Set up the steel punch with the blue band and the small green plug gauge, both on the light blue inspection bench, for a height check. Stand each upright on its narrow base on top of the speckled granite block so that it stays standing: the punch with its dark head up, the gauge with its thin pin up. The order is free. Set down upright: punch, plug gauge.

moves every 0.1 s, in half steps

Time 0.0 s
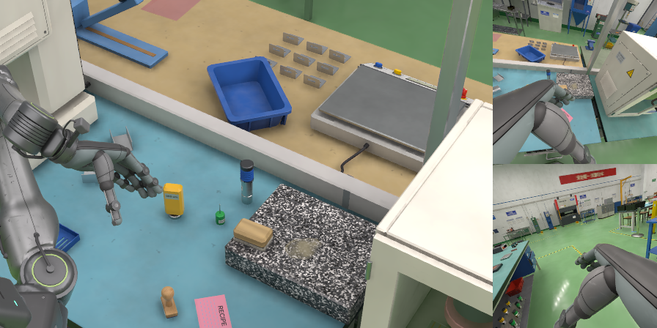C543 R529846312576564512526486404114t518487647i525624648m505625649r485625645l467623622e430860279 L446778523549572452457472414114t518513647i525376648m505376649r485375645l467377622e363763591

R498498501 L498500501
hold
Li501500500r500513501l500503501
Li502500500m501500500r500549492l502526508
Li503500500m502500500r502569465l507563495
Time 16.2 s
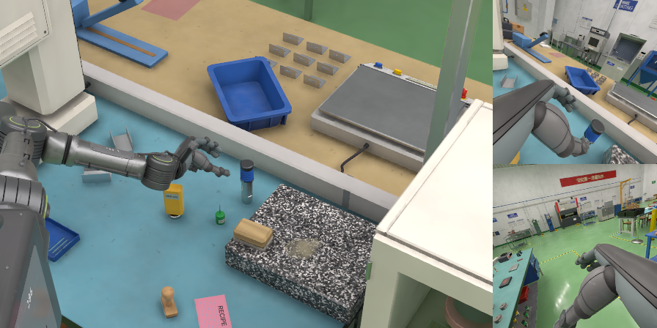C543 R529792312576564512526486404114t518487647i525624648m505625649r485625645l467623622e430806279 L481866648575561524529501404064t518486648i528404649m508403649r488452579l474454571e370805599

Lt500495500i500502500m500504500r500500499l501500499
L500498500t500499500m500502500r500500499l501500500
L506504502t500497500i500505500m500504500r500499500
L518514503t499500500i500501500m500501500r500500501
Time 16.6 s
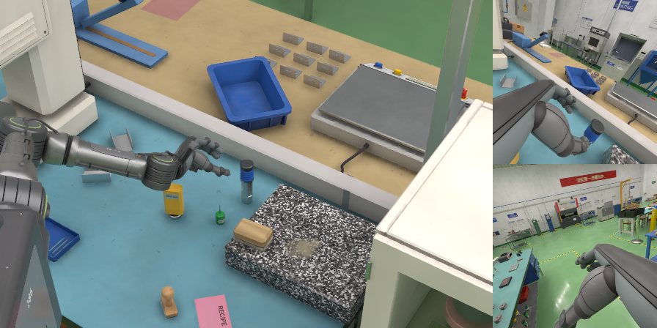C543 R529792312576564511526486404114t518487647i525624648m505625649r485625645l467623622e430806279 L482867648575561523529501404059t518483648i528407649m508407649r488452578l475454571e370806599

L537530509t500492499i500503500m500504499r500500499l500500499
L557546513t500499500i500501500m500501500r500501500l500500501
L566554516t500498500i500503500m500502500r499500500l500500501
L566554516t500493499i500504499m500504499r500500499l500500499
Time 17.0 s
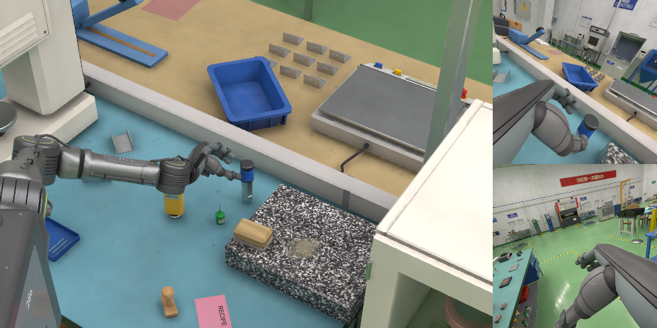C543 R529792312576564512526486404114t518487647i525624648m505625649r485625645l467623622e430806279 L490874651575561523529500404053t518480648i528409649m508409649r488453579l475454571e377816595

L555544512t500499500i500501500m500501500r500499500l500500499
L539532508l501500500
L522518504r500500501l500500501
hold
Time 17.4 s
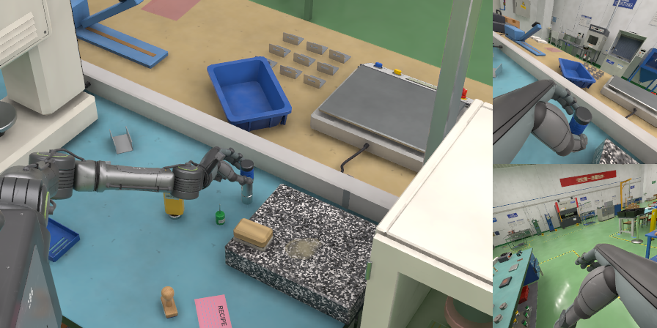C543 R529792312576564511526486404114t518487647i525624648m505625649r485625645l467623622e430806279 L497879652575561523529500404051t518479648i528409649m508410649r488452579l475454571e385824591

hold
hold
hold
Lt500496500i500503500m500503500
Lt500495500i500505500m500505500
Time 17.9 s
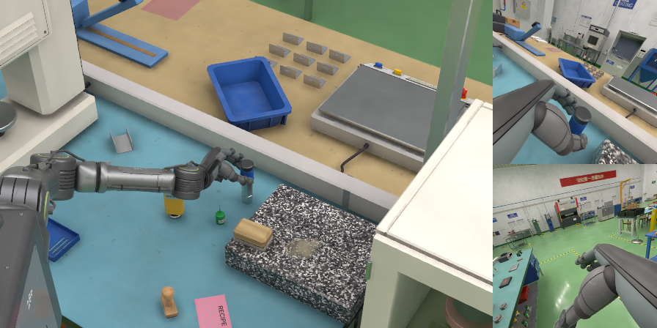C543 R529792312576564511526486404114t518487647i525624648m505625649r485625645l467623622e430806279 L497880652575561523529501404048t518477648i528411649m508411649r488452579l474454571e386824591

Lt500495500i500505500
Lt500495500i500505500m500505500
Lt500496500i500505500m500505500
Lt500496500i500505500m500505500
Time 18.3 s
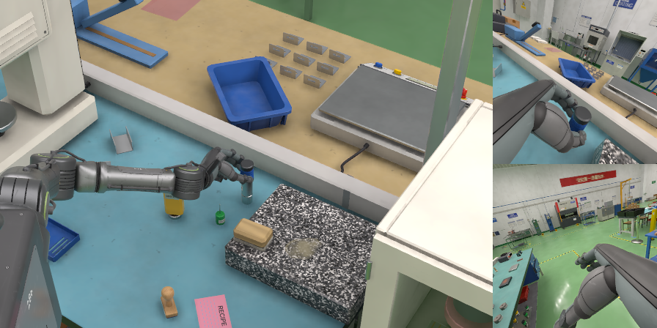C543 R529792312576564511526486404114t518487647i525624648m505625649r485625645l467623622e430806279 L497880652575561523529501404036t518472648i528418649m508418649r488452579l474454571e386824591

Lt500496500i500505500m500505500
Lt500501500i500505500m500505500
Lt500499500i500501500m500500501
Lt501490498i499504499m500503499r500500498l501500499
Lt502479495i499507498m500507497r500500496l501500497
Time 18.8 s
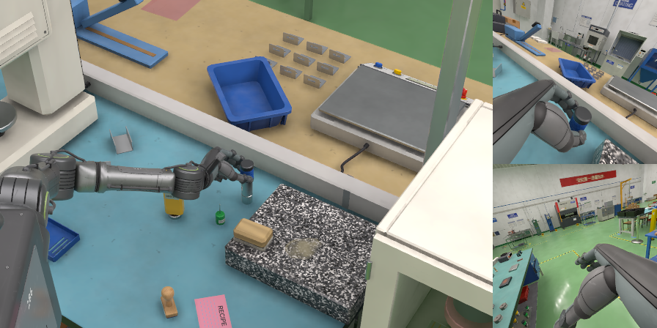C543 R529792312576564511526486404114t518487647i525624648m505625649r485625645l467623622e430806279 L497880652575561523529501404032t518471648i528421649m508421649r488452578l474454571e386824591

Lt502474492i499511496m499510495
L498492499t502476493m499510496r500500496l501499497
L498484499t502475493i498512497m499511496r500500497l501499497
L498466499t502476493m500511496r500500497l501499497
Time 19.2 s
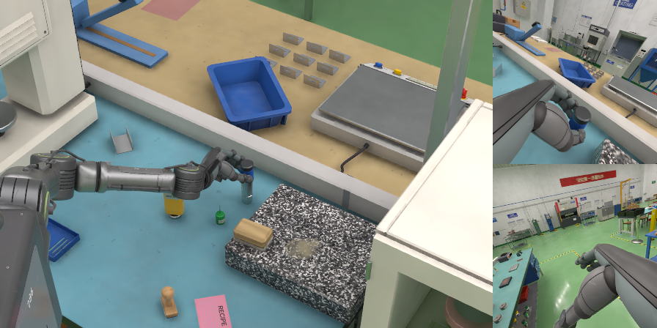C543 R529792312576564511526486404114t518487647i525624648m505625649r485625645l467623622e430806279 L497879652575562523530500404029t518469648i528421649m507422649r488452574l475453567e386824591

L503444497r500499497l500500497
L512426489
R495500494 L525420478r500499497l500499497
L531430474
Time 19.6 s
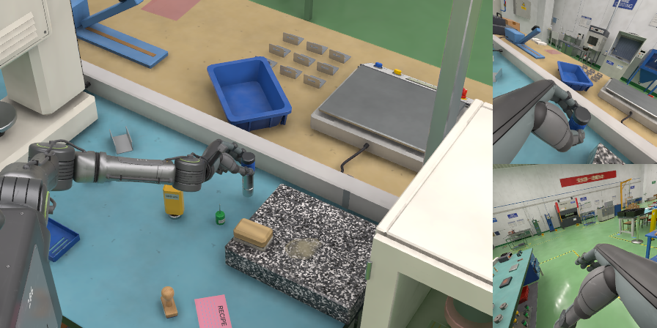C543 R529792313576564511526486404114t518487647i525624648m505625649r485625645l467623622e430806279 L499871652575562524530500404029t516469648i527421649m507421649r489451570l475452563e385819594

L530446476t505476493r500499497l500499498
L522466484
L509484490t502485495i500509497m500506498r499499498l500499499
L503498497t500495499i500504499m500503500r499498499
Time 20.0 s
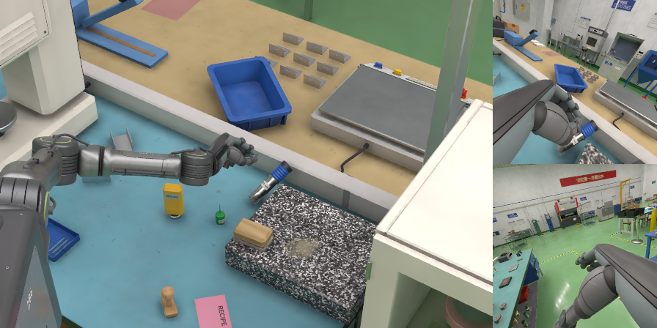C543 R529793312576564512526486404114t518487647i525624648m505625649r485625645l467623622e430806279 L503864649575561524529501404000t521446641i527432646m507433645r488451567l474451561e388817596

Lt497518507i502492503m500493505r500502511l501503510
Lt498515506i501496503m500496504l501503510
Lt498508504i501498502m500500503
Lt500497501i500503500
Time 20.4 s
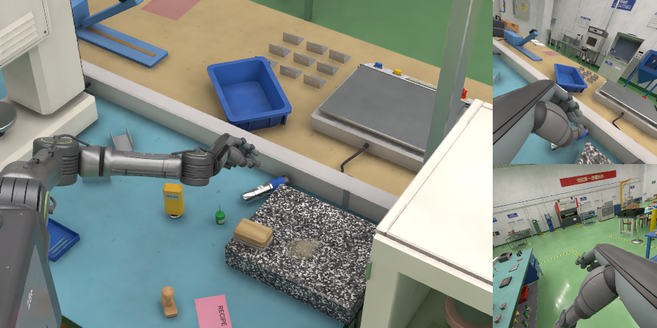C543 R529792312576564511526486404114t518487647i525624648m505625649r485625645l467623622e430806279 L503865649575561523529500404013t518459647i528428649m507430649r488453578l475454570e388817596

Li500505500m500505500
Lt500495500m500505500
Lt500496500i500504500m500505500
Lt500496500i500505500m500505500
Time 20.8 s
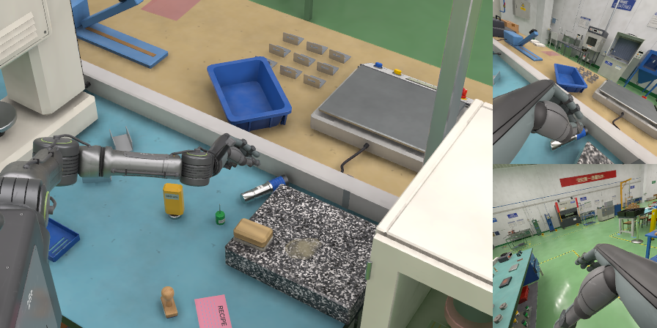C543 R529792312576564512526486404114t518487647i525624648m505625649r485625645l467623622e430806279 L503865649575561523529501404001t518453648i528433649m507436649r488453578l475454571e388817596

L499494502497500503500t500505500i500497500m500494500
L502488507493498508500t500510500i500492500m500489500
L507482517488496517500t500512500i500488500m500487500
L510478522482496526500t500512500i500488500m500488500
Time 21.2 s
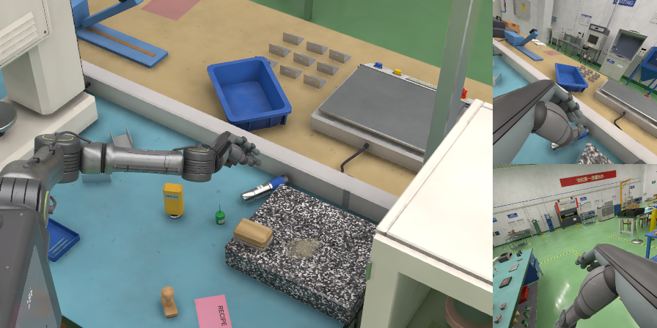C543 R529792312576564511526486404114t518487647i525624648m505625649r485625645l467623622e430806279 L504864650573565522530499405016t518461648i528427649m507427649r488453578l475454571e390815597

L511476524477494535500t500511500i500489500m500489500
L512474522472494538500t500511500i500489500m500489500
L512474522471494539500t500510500i500491500m500491500
L512474522471494539500
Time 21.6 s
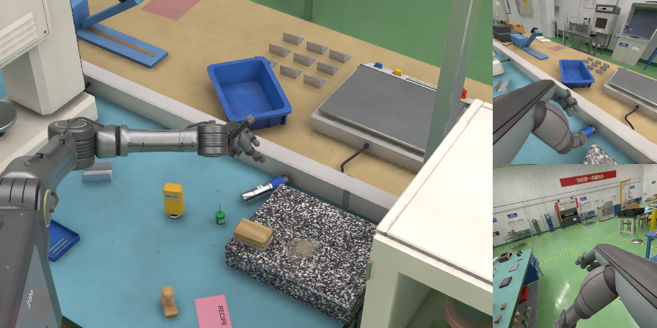C543 R529792312576564511526486404114t518487647i525624648m505625649r485625645l467623622e430806279 L505861653558580515534492406044t518475648i528413649m507413649r488453578l475454571e399808601

L514474523471494539500
L514476523471494539500
L513476525471494539500
L513476525472494538500
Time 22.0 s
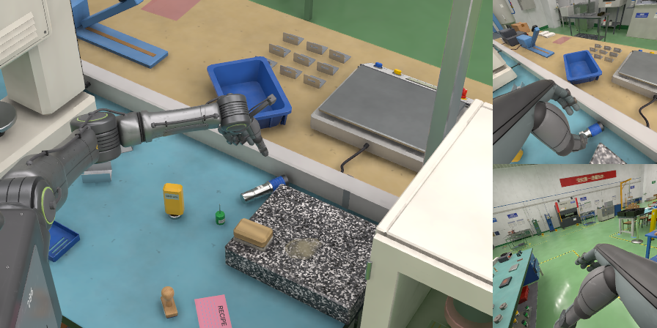C543 R529792312576564511526486404114t518487647i525624648m505625649r485625645l467623622e430806279 L507858657540592503540485409050t518478648i528411649m507411649r488453578l475454571e415804601

L512478522474494538500
L513480521474494536500
L511482518477494535500
L511480520481494530500
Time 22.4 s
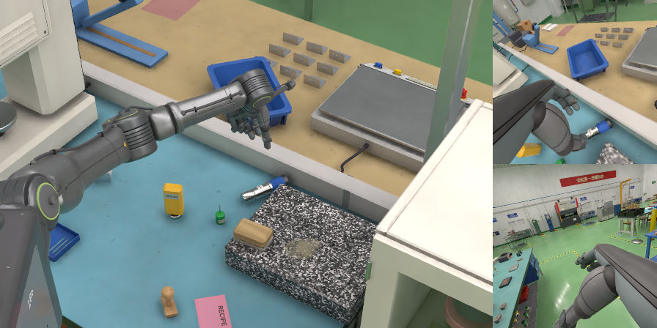C543 R529792312576564511526486404114t518487647i525624648m505625649r485625645l467623622e430806279 L508856661521597489546480413050t518478648i528411649m507411649r488453578l475454571e435800597

L509482517484496525500
hold
L499492502495500509500
hold
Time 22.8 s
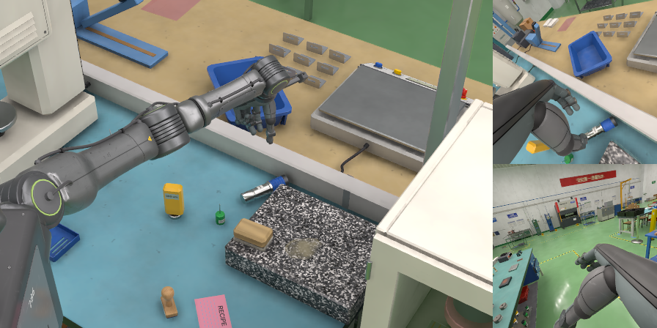C543 R529793312576564511526486404114t518487647i525624648m505625649r485625645l467623622e429806279 L510854663511598482549479416050t518478648i528411649m507411649r488453578l475454571e451792592

L496496499
hold
hold
hold
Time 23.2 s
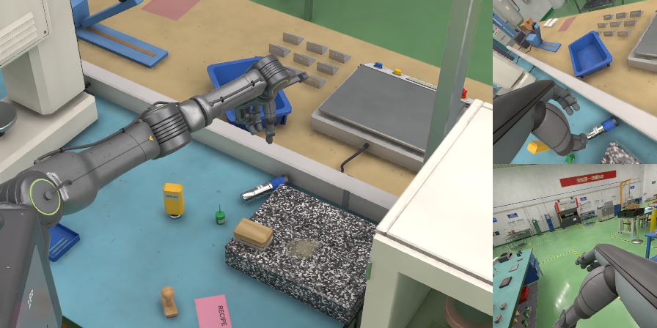C543 R529792312576564511526486404114t518487647i525624648m505625649r485625645l467623622e429806278 L509854663510598481549479416050t518478648i528411649m507411649r488453578l475454571e452792592

R499500498
R497506497e505514506 L497504497e505508497
R497518497e505526506 L494516498e505520497
R496534499e505542504 L495532496e505536497
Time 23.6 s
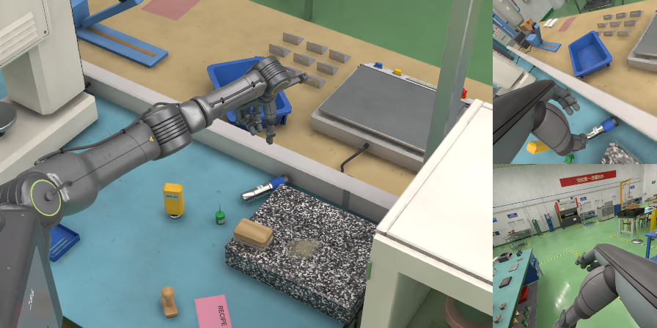C543 R529793312576564511526486404114t518487647i525624648m505625649r485625645l467623622e429807279 L510855663510598482549479416050t518478648i528411649m507411649r488453578l475454571e452793592

R497550497e505558506 L497548497e507548496
R499566498e502572509 L499562498e511558493
R499572498e500578508 L499568498e511562493
R497570497e502578509 L497568497e510562495
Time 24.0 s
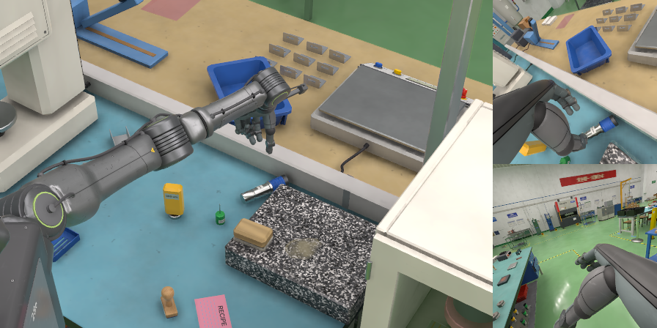C543 R529803312576564511526486404114t518487647i525624648m505625649r485625645l467623622e429816279 L510864663510598482549479416050t518478648i528411649m507411649r488453578l475454571e452801591

R496564499e502570507 L497562497e507560496
R496558499e505566506 L496556499e506558495
R496558499e505566506 L496556499e507558496
R497558497e505566504 L496556499e507558496
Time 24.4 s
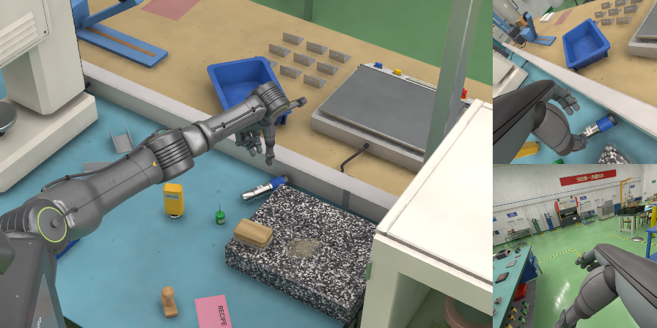C543 R529813312576564511526486404114t518487647i525624648m505625649r485625645l467623622e429826279 L509874663510598482549479416050t518478648i528411649m507411649r488453578l475454571e452811591

R497558497e505564504 L497554497e505558497
R497556497e505562504 L497554497e505558497
R497556497e505562504 L497552497e505558497
R497550497e508558502 L497548497e504556499
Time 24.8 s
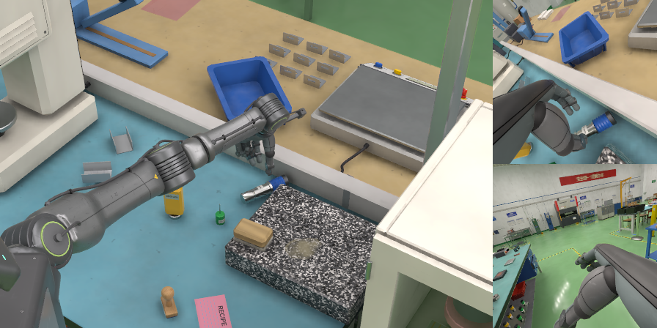C543 R529822312576564511526486404114t518487647i525624648m505625649r485625645l467623622e429836279 L509884663510598482549479416050t518478648i528411649m507411649r488453578l475454571e452820591

R498540499e510546501 L497538497e502548499
Le504532499
hold
R497502497
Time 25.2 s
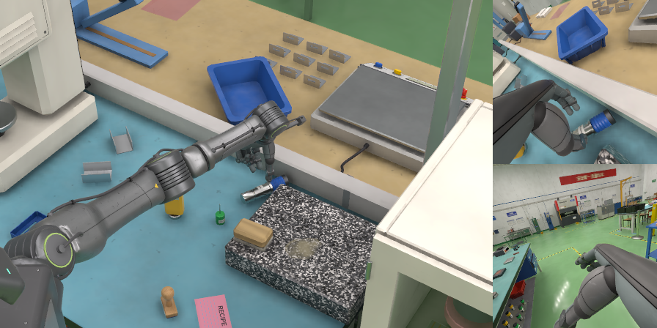C543 R529827312576564512526486404114t518487647i525624648m505625649r485625645l467623622e430841279 L509889663510598482549479416050t518478648i528411649m507411649r488453578l475454571e452827592

hold
hold
hold
hold
L499506496t500497500i500503500m500503500
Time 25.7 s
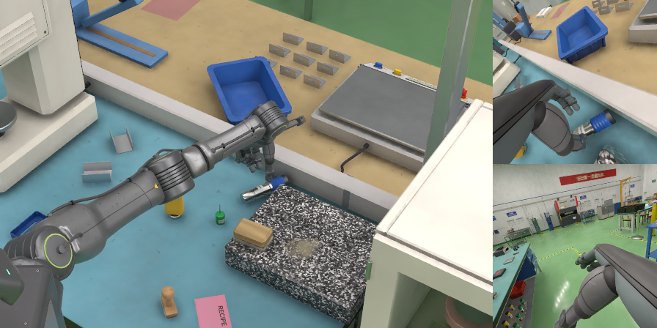C543 R529827312576564511526486404114t518487647i525624648m505625649r485625645l467623622e430841279 L509889663510598482549479416050t518478648i528411649m507411649r488453578l475454571e452827592

L500516494t500495500i500501500m500502500
L501536490502502501500t501488498i500505499m500505498r500499498l500500498
L502550486t500499500i500500501m500501500r500500501l500500501
L502556486t500495500i500503500m500504500r500500499l500500499
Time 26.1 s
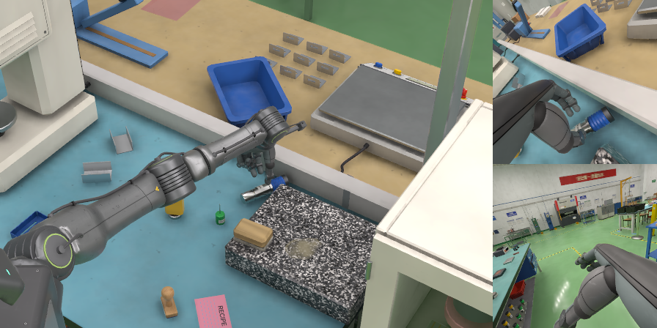C543 R529828312576564511526486404114t518487647i525624648m505625649r485625645l467623622e430841279 L510893662510598482549480415038t519470647i528414649m507415648r488452577l475454570e453829591

L502552486t499505501i500500501m500499501r500500501l500500501
L502542488
L500530492i500499500
L500516494
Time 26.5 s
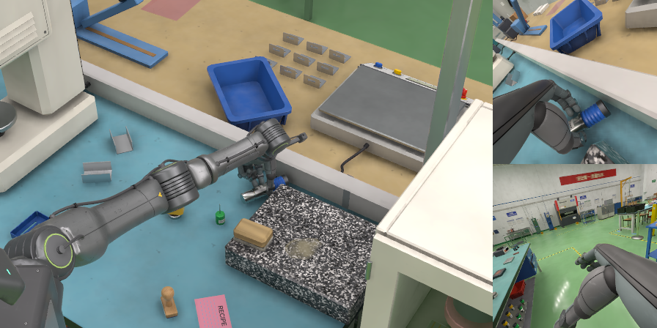C543 R529828312576564511526486404114t518487647i525624648m505625649r485625645l467623622e430841279 L511901660510598482549480415042t518474648i528414650m507414649r488452578l474454571e454832588

hold
hold
L497500497
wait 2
Lt500496500i500504500m500503500
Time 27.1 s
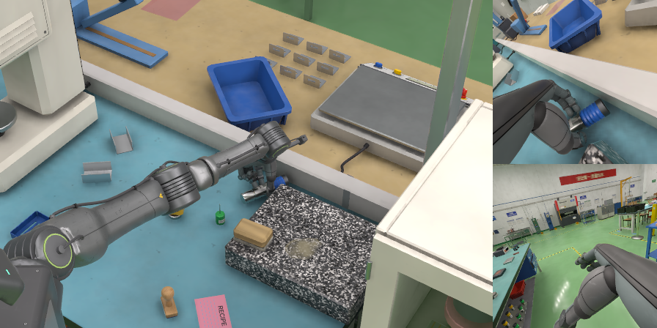C543 R529828312576564512526486404114t518487647i525624648m505625649r485625645l467623622e430841279 L511902660510598483549480415043t518475648i528414649m507414649r488452578l474454571e455832588

Lt500494500i500505500m500505500
Li500505500m500505500
Lt500496500i500505500m500505500
Lt500501500i500505500m500505500
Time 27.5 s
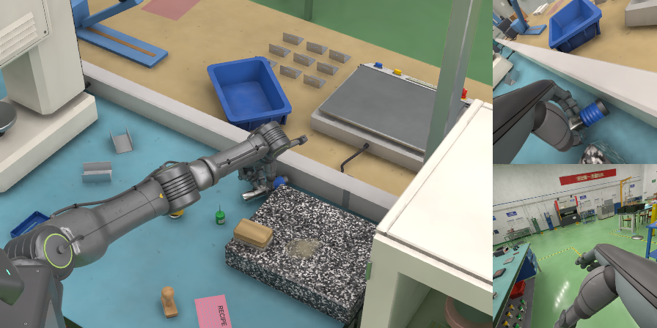C543 R529828312576564511526486404114t518487647i525624648m505625649r485625645l467623622e430841279 L511902660510598483549480415032t518470648i528420649m507420649r488452578l474454571e455832588

Li500505500m500505500
Li500501500m500505500
Li500499500m500505500
Lt500498500i500502500m500501500
Lt501487497i499507498m500504497r500500499l501500499
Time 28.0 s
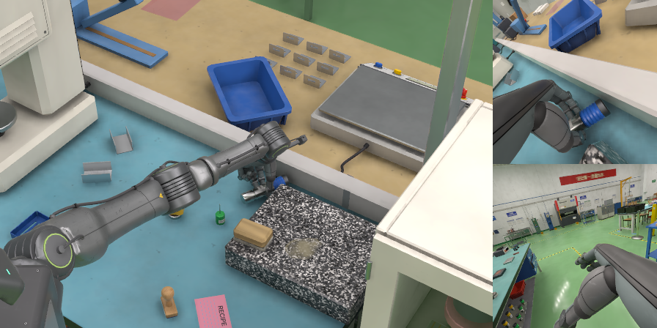C543 R529828312576564511526486404114t518487647i525624648m505625649r485625645l467623622e430841279 L511902660510598482549480415030t518471648i528423649m507425650r488452578l474454571e455832588

Lt502477494i499512497m500509496r500500496l501500497
Lt503471491i498514495m499513494
L497492497t503473492r500500496l501500497
L495486496t503473491i498515495m499514494r500500497l501499497
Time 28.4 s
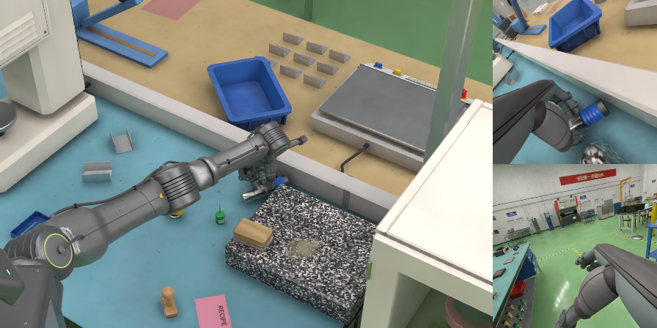C543 R529828312576564511526486404114t518487647i525624648m505625649r485625645l467623622e430841279 L511903660510598482549480415025t518468648i528425649m507425649r489452574l475453568e455832588

L492472493r500500497l501499497
R497498497 L488454492r500499497l500500497
L484436489501500498500r500499497l500500497
L481428488r499499497
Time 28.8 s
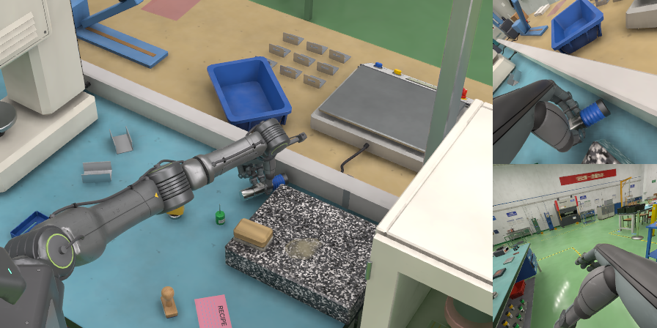C543 R529827312576564511526486404114t518487647i525624648m505625649r485625645l467623622e430841278 L510898659510598483549480415025t518468648i528424649m507425649r489452570l475453564e450833591

L483428488r499499497l500499498
L486440490
L492456493
Lm500513495r500498499l500499499
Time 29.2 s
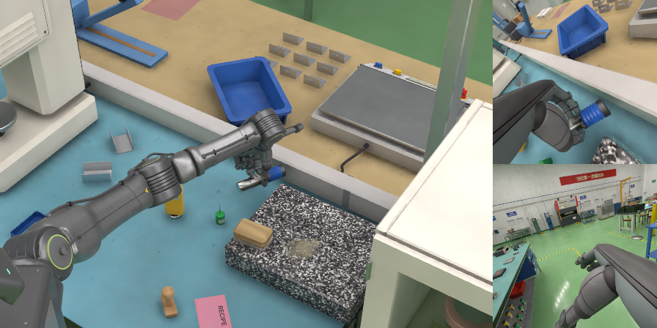C543 R529827312576564511526486404114t518487647i525624648m505625649r485625645l467623622e429841278 L508890658510598483549480415025t518468648i528424649m507426649r488451568l475452562e444832594

hold
hold
hold
hold
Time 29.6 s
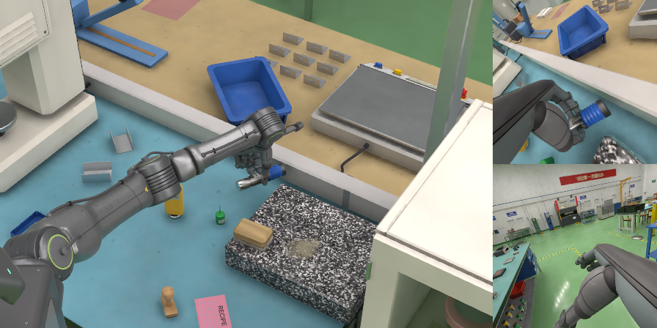C543 R529827312576564511526486404114t518487647i525624648m505625649r485625645l467623622e430841278 L508889658510598482549480415025t518468648i528425649m508425649r488449567l474451561e443832595

hold
L495490496
hold
hold
hold
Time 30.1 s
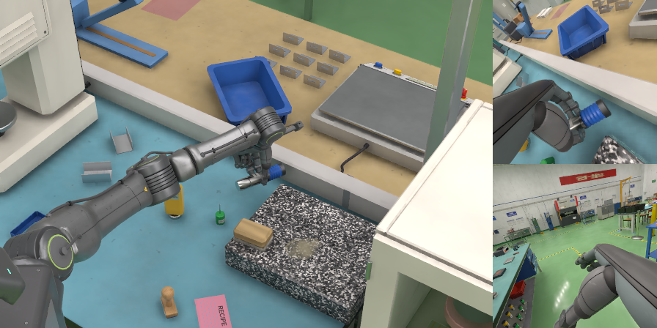C543 R529827312576564511526486404114t518487647i525624648m505625649r485625645l467623622e430841278 L507889658510598482549480415025t518468648i528425649m508425649r488449567l474451561e443832595

L497490497
R497490497e505498506 L497482497e507486496
R497474497e505482506 L499466498e507470496
R497454497e505460504 L497446497e507452498
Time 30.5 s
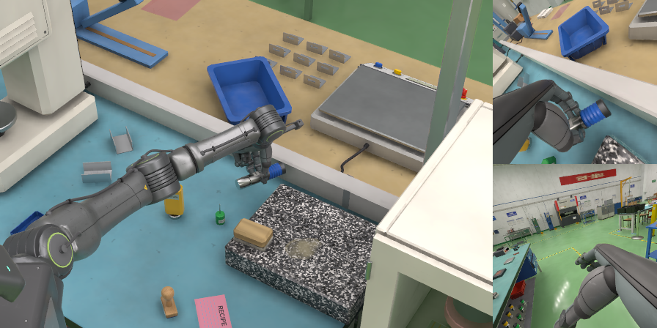C543 R529825312576564511526486404114t518487647i525624648m505625649r485625645l467623622e430839278 L508886658510598482549480415025t518468648i528425649m508425649r488449567l474451561e443830595

R495438496e508446502 L497430497e506440500
R495430494e508436500 L497422497e506434500
R495432494e508438502 L496424499e506434500
R497440497e505448506 L497432497e507438498
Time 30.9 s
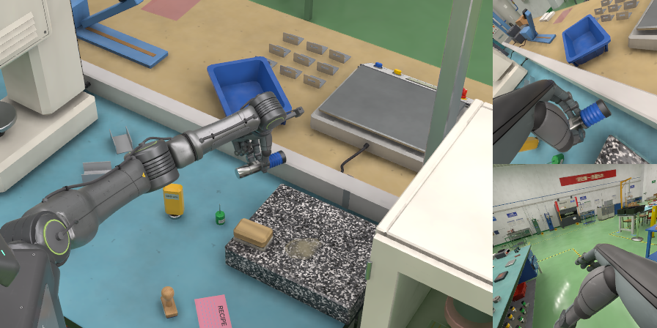C543 R529815312576564511526486404114t518487647i525624648m505625649r485625645l467623622e430829278 L507876658510598482549480415025t518468648i528425649m508425649r488449567l474451561e443821595

R497456497e502464509 L497448497e508448494
hold
hold
hold
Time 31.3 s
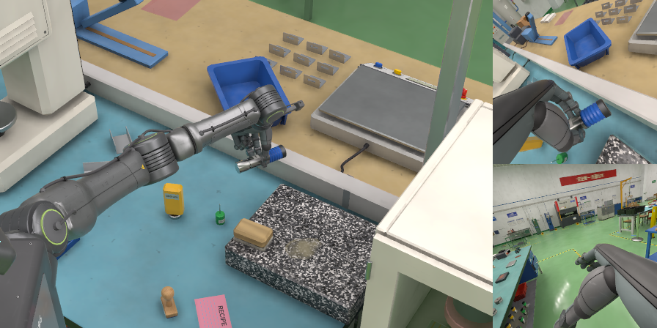C543 R529811312576564512526486404114t518487647i525624648m505625649r485625645l467623622e429824278 L507872658510598482549479415025t518468648i528425649m508425649r488449567l474451561e443815595

hold
L502484488501500498500
L505478476501500496500t503473492i498514496m498514494r500499499l500499500
L513472456507500492500
L518466439511498484500
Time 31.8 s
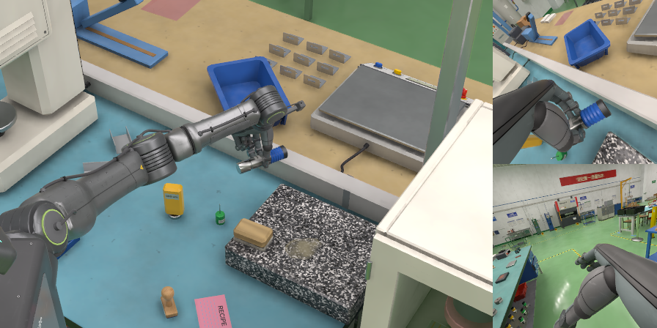C543 R529811312576564511526486404114t518487647i525624648m505625649r485625645l467623622e429824278 L509870655512598483548480415025t518468648i528425649m507425649r488449567l474450561e441816595

L522462425518498476500
L523462417522496469500
L523464411523496465500
L524468407524496461500
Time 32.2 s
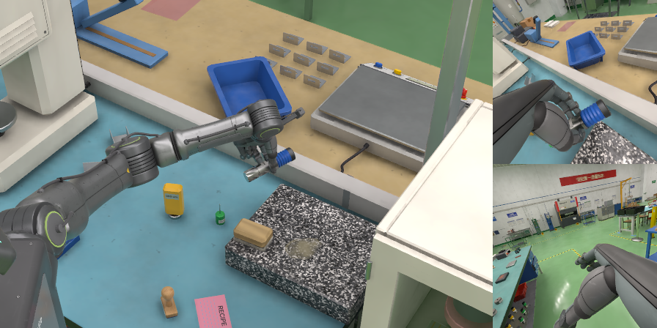C543 R529811312576564511526486404114t518487647i525624648m505625649r485625645l467623622e429824278 L513866644525597495547483414025t518468648i528425649m507425649r488448566l474450561e430820598

L524470405525496459500
L526474406527496460500
L526476406527496460500
L526480406527496460500
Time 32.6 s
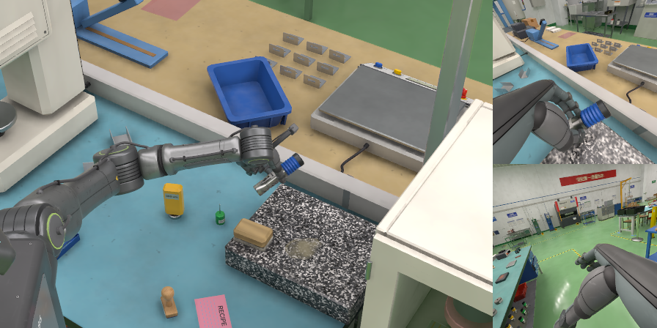C543 R529811312576564511526486404114t518487647i525624648m505625649r485625645l467623622e429824279 L519862631545589510546486412025t517468648i528425649m507425649r488448566l474450561e423827597

L526484406527496458500
L528486406527496458500
L528490406527494458500
R497498497 L528492406529494459500
